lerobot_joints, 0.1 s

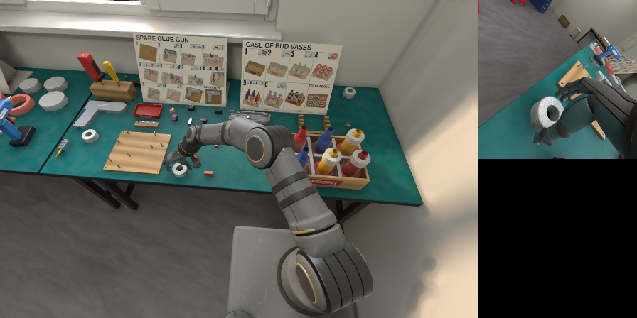R joints -24 71 28 66 14 29 -76, 421 431 30, 0 0 -100, -9 100 0, 72, tips 13 -3 105, 18 81 106, 3 82 105. Torso joints 531. Base. Head 4 57. Camera 9 165 770, 54 4 -84, 7 -100 0
{"j1.pos": -23.6, "j2.pos": 70.6, "j3.pos": 28.4, "j4.pos": 66.3, "j5.pos": 13.6, "j6.pos": 29.5, "j7.pos": -76.3, "grip.pos": 89, "thumb_x.pos": 13.0, "thumb_y.pos": -2.8, "thumb_z.pos": 104.6, "index_x.pos": 18.0, "index_y.pos": 81.4, "index_z.pos": 105.5, "middle_x.pos": 3.0, "middle_y.pos": 81.6, "middle_z.pos": 105.2, "t1.pos": 531.2, "forward.pos": 0.0, "left.pos": 0.0, "turn_left.pos": 0.0, "pan.pos": 4.2, "tilt.pos": 57.4}

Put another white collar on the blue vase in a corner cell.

{"j1.pos": -23.6, "j2.pos": 71.5, "j3.pos": 28.5, "j4.pos": 65.9, "j5.pos": 13.5, "j6.pos": 29.0, "j7.pos": -76.6, "grip.pos": 89, "thumb_x.pos": 13.1, "thumb_y.pos": -2.8, "thumb_z.pos": 104.6, "index_x.pos": 18.0, "index_y.pos": 81.3, "index_z.pos": 105.5, "middle_x.pos": 3.0, "middle_y.pos": 81.8, "middle_z.pos": 105.3, "t1.pos": 531.2, "forward.pos": -0.2, "left.pos": 0.1, "turn_left.pos": 0.0, "pan.pos": 4.2, "tilt.pos": 57.4}
